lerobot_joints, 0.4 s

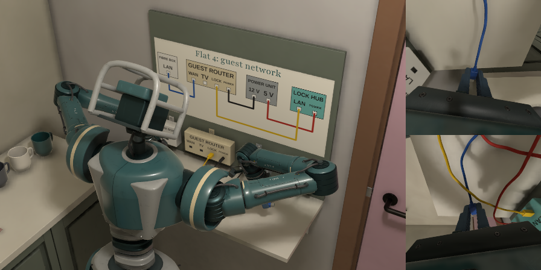R joints 104 54 -114 131 -102 91 -33, 357 -253 85, 11 -30 -95, 94 35 0, 15. L joints 109 58 -119 127 -102 87 -41, 379 285 83, 11 29 -95, -94 35 0, 15. Torso joints 447. Base. Camera -884 -794 1284, 70 44 -56, 52 -85 -2
{"right_j1.pos": 104.4, "right_j2.pos": 53.5, "right_j3.pos": -113.9, "right_j4.pos": 131.1, "right_j5.pos": -101.9, "right_j6.pos": 90.8, "right_j7.pos": -33.2, "right_grip.pos": 13, "left_j1.pos": 108.8, "left_j2.pos": 57.6, "left_j3.pos": -119.2, "left_j4.pos": 126.9, "left_j5.pos": -102.4, "left_j6.pos": 86.9, "left_j7.pos": -41.3, "left_grip.pos": 14, "t1.pos": 447.1, "forward.pos": 0.0, "left.pos": 0.0, "turn_left.pos": 0.0}

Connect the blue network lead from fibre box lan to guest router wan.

{"right_j1.pos": 106.9, "right_j2.pos": 37.0, "right_j3.pos": -106.3, "right_j4.pos": 134.0, "right_j5.pos": -93.9, "right_j6.pos": 92.1, "right_j7.pos": -31.6, "right_grip.pos": 0, "left_j1.pos": 114.6, "left_j2.pos": 62.5, "left_j3.pos": -117.5, "left_j4.pos": 131.0, "left_j5.pos": -100.7, "left_j6.pos": 87.9, "left_j7.pos": -59.2, "left_grip.pos": 0, "t1.pos": 446.9, "forward.pos": -0.1, "left.pos": 0.0, "turn_left.pos": 0.0}
